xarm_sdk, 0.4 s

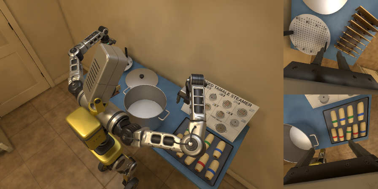R 377 -339 353, 0 0 -100, 0 -100 0, 110. L 496 497 241, -1 -1 -100, -99 -11 1, 40. Base. Camera -181 -513 1109, 47 43 -77, 66 -75 -2
right.set_servo_cartesian([376.9, -338.6, 352.6, -179.7, -0.3, 0.0])
right.set_gripper_position(850)
left.set_servo_cartesian([495.7, 497.4, 241.0, 179.6, -0.3, -83.6])
left.set_gripper_position(310)
base.move(0.0, 0.0, 0.0)

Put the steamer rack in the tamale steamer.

right.set_servo_cartesian([376.8, -338.7, 352.6, -179.8, -0.2, 0.0])
left.set_servo_cartesian([511.7, 542.6, 188.0, 179.9, 0.2, -89.9])
